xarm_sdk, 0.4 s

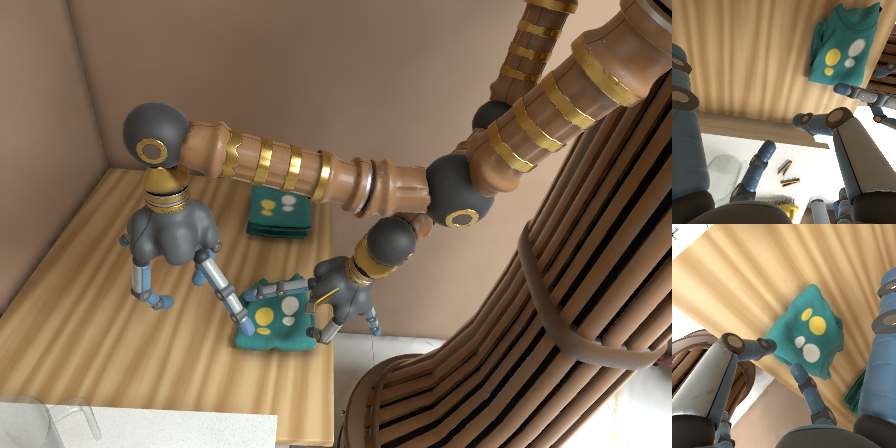R 438 120 103, 40 -8 -91, 13 -98 14, 36, tips 0 -28 179, 146 0 158, 0 28 178, -146 0 157. L 654 226 261, 0 0 -100, -49 -87 0, 43, tips 0 31 179, 146 0 157, 0 -31 178, -146 0 157. Camera 415 692 827, 1 -77 -63, -99 -10 12
right.set_servo_cartesian([437.9, 120.3, 102.6, 171.4, -22.5, 10.9])
right.set_gripper_position(158)
right.move_thumb(0.0, -28.1, 178.8)
right.move_index(145.7, 0.1, 157.6)
right.move_middle(-0.1, 27.9, 178.5)
right.move_ring(-146.1, 0.0, 157.4)
left.set_servo_cartesian([654.2, 226.1, 260.5, 180.0, 0.2, -29.3])
left.set_gripper_position(185)
left.move_thumb(0.0, 30.9, 178.6)
left.move_index(146.1, 0.0, 157.4)
left.move_middle(0.3, -31.2, 178.4)
left.move_ring(-145.8, 0.1, 157.1)

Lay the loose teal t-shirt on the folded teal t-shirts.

right.set_servo_cartesian([437.1, 120.0, 89.0, 171.3, -22.4, 12.7])
right.set_gripper_position(157)
right.move_thumb(0.0, -27.8, 178.7)
right.move_index(146.0, 0.1, 157.4)
right.move_middle(-0.1, 27.4, 178.5)
right.move_ring(-146.0, 0.0, 158.1)
left.set_servo_cartesian([653.3, 225.9, 261.0, 180.1, 0.2, -29.3])
left.set_gripper_position(186)
left.move_thumb(0.0, 31.0, 178.6)
left.move_index(145.3, 0.0, 158.0)
left.move_middle(0.3, -30.5, 178.4)
left.move_ring(-145.4, 0.1, 157.6)
